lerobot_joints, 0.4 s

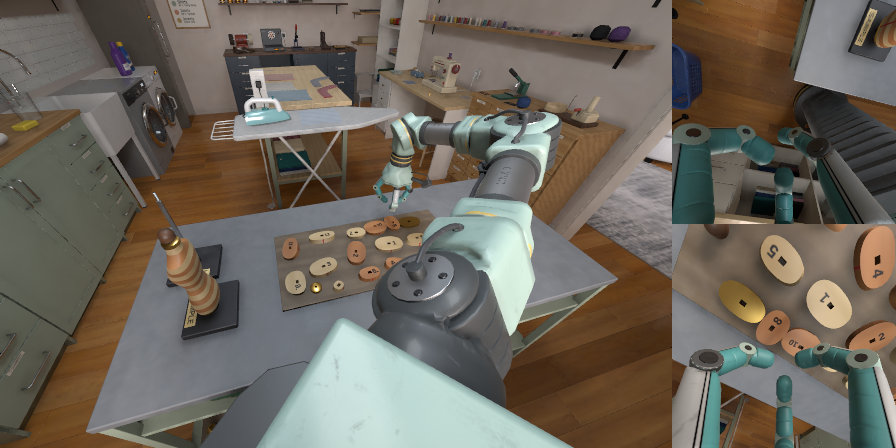R joints 57 103 -75 80 -104 87 77, 243 -710 106, 1 2 -100, 59 81 3, 26, tips 0 -21 132, 18 11 132, -18 11 132. L joints 113 29 -93 89 -113 123 -72, 510 142 325, 0 0 -100, 0 -100 0, 9, tips 0 0 146, 17 -9 108, -16 -9 108. Torso joints 417. Base. Head -59 42. Camera 68 -74 598, 38 -63 -67, -85 -52 0
{"right_j1.pos": 56.7, "right_j2.pos": 102.6, "right_j3.pos": -75.0, "right_j4.pos": 79.8, "right_j5.pos": -103.7, "right_j6.pos": 87.5, "right_j7.pos": 76.5, "right_grip.pos": 18, "right_thumb_x.pos": 0.0, "right_thumb_y.pos": -20.7, "right_thumb_z.pos": 132.5, "right_index_x.pos": 18.4, "right_index_y.pos": 10.9, "right_index_z.pos": 132.2, "right_middle_x.pos": -18.3, "right_middle_y.pos": 11.0, "right_middle_z.pos": 132.0, "left_j1.pos": 112.9, "left_j2.pos": 29.2, "left_j3.pos": -92.6, "left_j4.pos": 88.8, "left_j5.pos": -112.5, "left_j6.pos": 122.5, "left_j7.pos": -71.6, "left_grip.pos": 7, "left_thumb_x.pos": 0.0, "left_thumb_y.pos": 0.3, "left_thumb_z.pos": 146.4, "left_index_x.pos": 16.6, "left_index_y.pos": -9.5, "left_index_z.pos": 108.4, "left_middle_x.pos": -16.2, "left_middle_y.pos": -9.5, "left_middle_z.pos": 107.9, "t1.pos": 416.6, "forward.pos": 0.0, "left.pos": 0.0, "turn_left.pos": 0.0, "pan.pos": -58.8, "tilt.pos": 42.1}

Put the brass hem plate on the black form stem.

{"right_j1.pos": 56.6, "right_j2.pos": 102.8, "right_j3.pos": -78.3, "right_j4.pos": 77.0, "right_j5.pos": -101.1, "right_j6.pos": 84.1, "right_j7.pos": 76.3, "right_grip.pos": 40, "right_thumb_x.pos": 0.0, "right_thumb_y.pos": -36.8, "right_thumb_z.pos": 139.5, "right_index_x.pos": 33.1, "right_index_y.pos": 19.2, "right_index_z.pos": 140.2, "right_middle_x.pos": -33.0, "right_middle_y.pos": 19.4, "right_middle_z.pos": 140.1, "left_j1.pos": 112.9, "left_j2.pos": 29.2, "left_j3.pos": -92.6, "left_j4.pos": 88.9, "left_j5.pos": -112.6, "left_j6.pos": 122.5, "left_j7.pos": -71.6, "left_grip.pos": 7, "left_thumb_x.pos": 0.0, "left_thumb_y.pos": 0.3, "left_thumb_z.pos": 146.4, "left_index_x.pos": 16.5, "left_index_y.pos": -9.8, "left_index_z.pos": 108.2, "left_middle_x.pos": -16.2, "left_middle_y.pos": -9.5, "left_middle_z.pos": 108.3, "t1.pos": 416.6, "forward.pos": -0.1, "left.pos": -0.1, "turn_left.pos": 0.0, "pan.pos": -58.7, "tilt.pos": 42.1}
